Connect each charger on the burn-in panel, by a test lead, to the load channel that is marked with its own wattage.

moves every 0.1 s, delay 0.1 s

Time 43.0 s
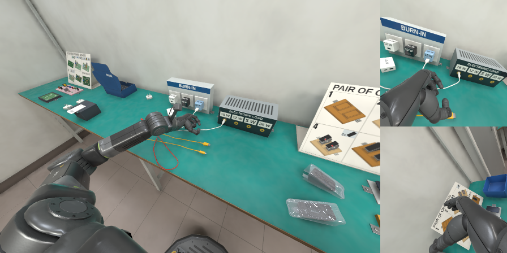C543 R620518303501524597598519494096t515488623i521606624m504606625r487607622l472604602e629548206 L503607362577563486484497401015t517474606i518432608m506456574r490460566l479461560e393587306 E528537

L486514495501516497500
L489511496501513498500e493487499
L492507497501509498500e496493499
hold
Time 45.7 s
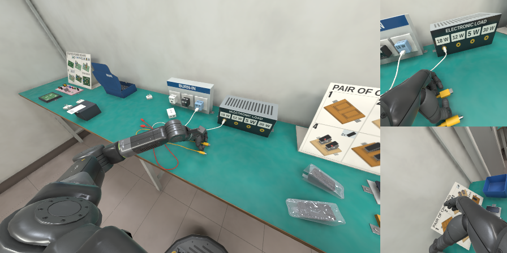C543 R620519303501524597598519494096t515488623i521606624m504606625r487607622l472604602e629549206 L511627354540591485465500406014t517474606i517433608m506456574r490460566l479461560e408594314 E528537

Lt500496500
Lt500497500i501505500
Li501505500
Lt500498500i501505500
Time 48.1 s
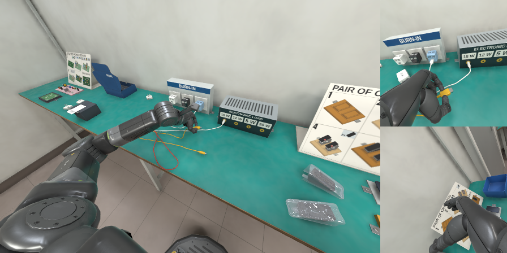C543 R620519303501524597598519494096t515488623i521606624m504606625r487607622l472604602e629549206 L497607368543590499496500400004t519467606i518441608m507455563r490457556l478458551e404585316 E528537

L468493529500478500500
L469497529500478500500
L470498529500479500500
L470499529500479500500
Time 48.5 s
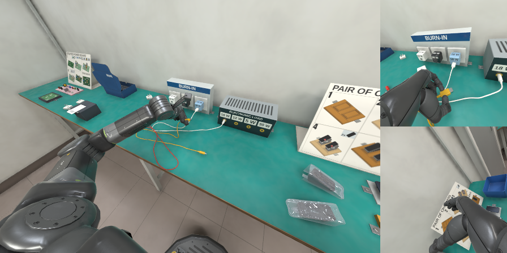C543 R620519303501524597598519494096t515488623i521606624m504606625r487607622l472604602e629549206 L486606379542590510524500403004t519467606i518441608m507455563r490457556l478458551e403584316 E528537

L470499529500478500500e502497504
L469499529500478500500e505498505
L469499529500478501500e506499505
L470499529500479501500
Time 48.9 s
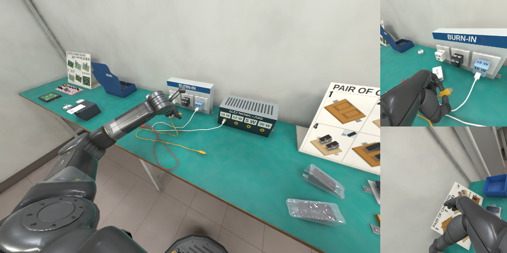C543 R620518303501524597598519494096t515488623i521606624m504606625r487607622l472604602e629548206 L474605391537590521550499413004t519467606i518441608m507455563r490457556l478458551e404583317 E528537

L470500529500478501500t499495497
L469502529501478500500
L468505530501478500500
L467509532501478500500t500494497i502508496
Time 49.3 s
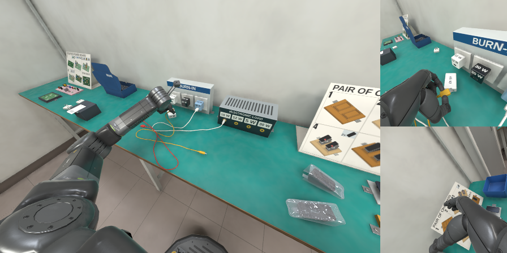C543 R620519303501524597598519494096t515488623i521606624m504606625r487607622l472604602e629549206 L464606401531590529570500428004t519467606i518441608m507455563r490457556l478458551e407584319 E528537

L471511533500480500500t500492496i502510495
L480512533500483500500t500491495i502511494
L491509532500487501500t500490495i502512493
L502506528501491501500t500488494i502513492
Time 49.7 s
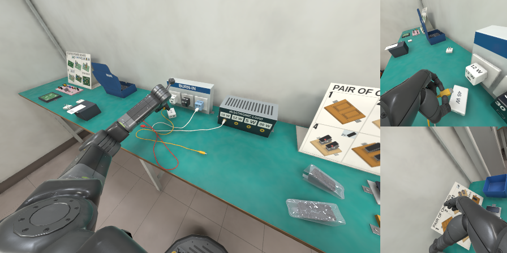C543 R620519303501524597598519494096t515488623i521606624m504606625r487607622l472604602e629548205 L454611415522591536586499449004t519467606i518441608m507455563r490457556l478458551e417586324 E528537

L508502521i503514492
L507500511t500488493
Lt500489494i503513493
Lt500493496i502509495r500500499
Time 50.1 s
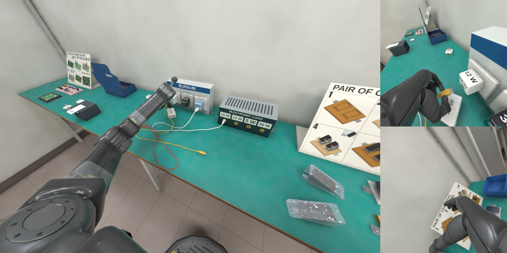C543 R620519303501524597598519494096t515488623i521606624m504606625r487607622l472604602e628548205 L455612421520591537588500453004t519467607i519441609m507455563r490457556l478458551e424585327 E528537

Lt499495497i500507496
Li499507496
hold
hold
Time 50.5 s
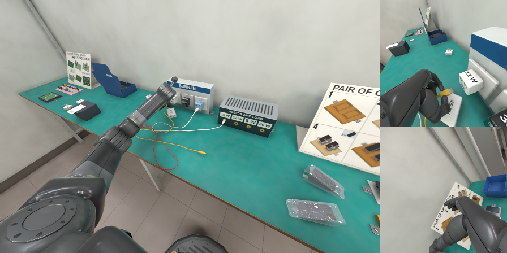C543 R620519303501524597598519494096t515488623i521606624m504606625r487607622l472604602e629548205 L455612421520590538588500453004t518467606i518441609m507455563r490457556l478458551e424585327 E528537

L503498505501494501500
L507498511501489502500
L510498514502487503500
L509498512502489503500
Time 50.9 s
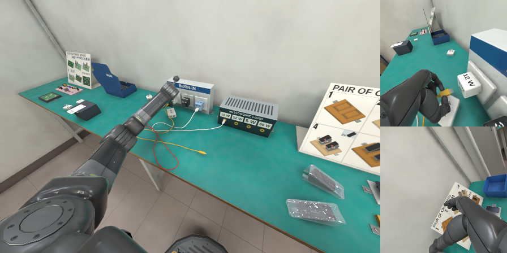C543 R620519303501524597598519494096t515488623i521606624m504606625r487607622l472604602e629548205 L457612425514590540592502462004t518467606i518441609m507455563r490457556l478458551e432584330 E528537

L505498507501493502500
hold
hold
hold
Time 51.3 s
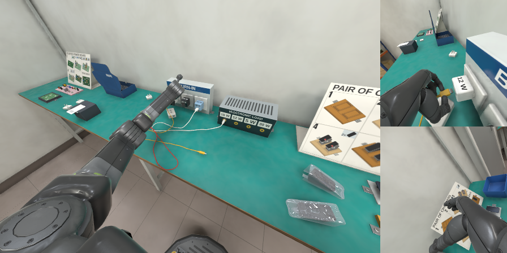C543 R620519303501524597598519494096t515488623i521606624m504606625r487607622l472604602e628548205 L458612427510590542595504468004t518467606i518441609m507455563r490457556l478458551e437583331 E528537

hold
L501499500500504501500e494498500
L502499501500508501500e491498499
L501498501500508500500
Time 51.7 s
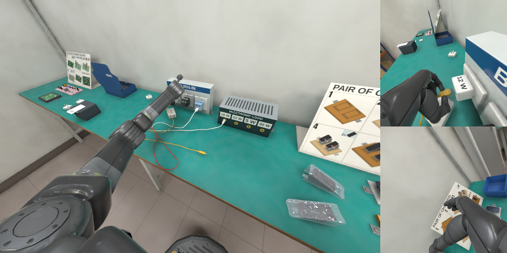C543 R620519303501524597598519494096t515488623i521606624m504606625r487607622l472604602e628548205 L459612427511590541593505464004t518467606i518441609m507455563r490457556l478458551e435582331 E528537

L501498502
L501499501
L501500501
L501500501
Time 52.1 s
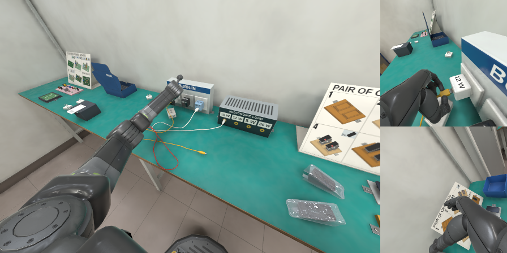C543 R620519303501524597598519494096t515488623i521606624m504606625r487607622l472604602e629548205 L459612428513590540592504460004t518467606i518441609m507455563r490457556l478458551e435582331 E528537

hold
Li502508495
L501499500t501494497i502510495
Lt501492496i502511494
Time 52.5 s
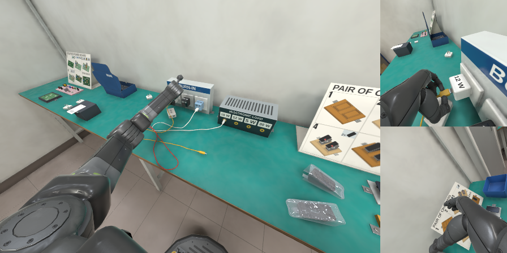C543 R620519303501524597598519494096t515488623i521606624m504606625r487607622l472604602e629548206 L459612428513590541592504460004t517467606i519441608m507455563r490457556l478458551e435582331 E528537

L501499500t501491495i502512493
Lt501489494i502513492
Lt502484491i504518488
L501498501500499500500t502483491
L502498501501499501500
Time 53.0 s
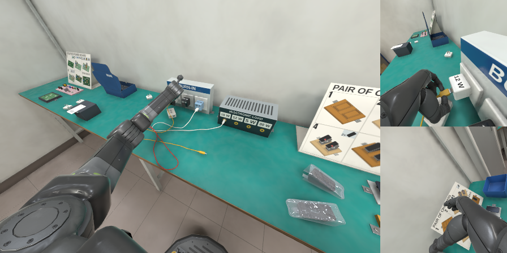C543 R620519303501524597598519494096t515488623i521606624m504606625r487607622l472604602e629549206 L459612428513590541592504460004t518467606i518441608m507455563r490457556l478458551e435582331 E528537

L503498502501499502500t502483490
L503498502502499502500
L503498502502499502500
L503498503501500501500
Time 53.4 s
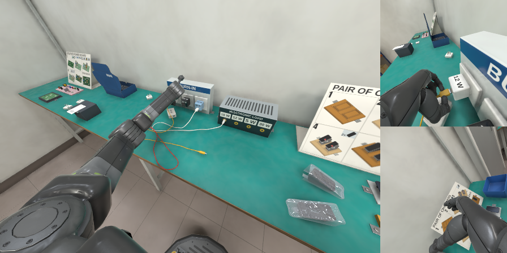C543 R620519303501524597598519494096t515488623i521606624m504606625r487607622l472604602e629549206 L460612429511590542592507462004t517467606i518441608m507455563r490457556l478458551e437582332 E528537

L503498503499500498500
L504497504498500495500
L504498504497500494500
L505498504
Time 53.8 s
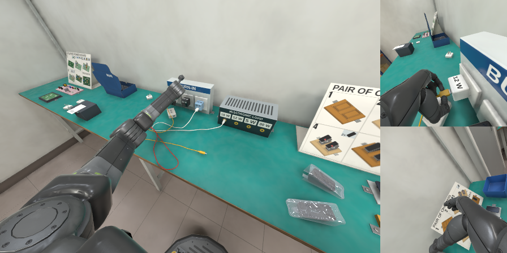C543 R620519303501524597598519494096t515488623i521606624m504606625r487607622l472604602e629549206 L460612429513590541593504463004t516467606i518440608m507455563r490457556l478458551e438581332 E528537

L504498504501501502500
L505498504504501506500
L506498504505501508500
L506498504503501503500
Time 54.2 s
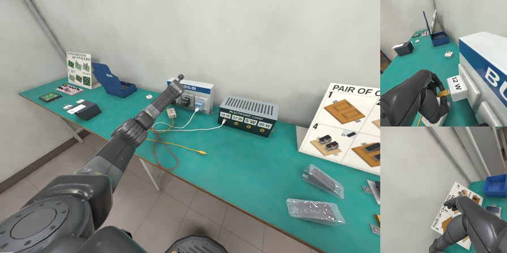C543 R620519303501524597598519494096t515488623i521606624m504606625r487607622l472604602e629549206 L460612430510590542592507463004t515467606i518440609m507455563r490457556l478458551e440581332 E528537

L506498505499501497500
L505498505496501491500
L505498504494501489500
hold
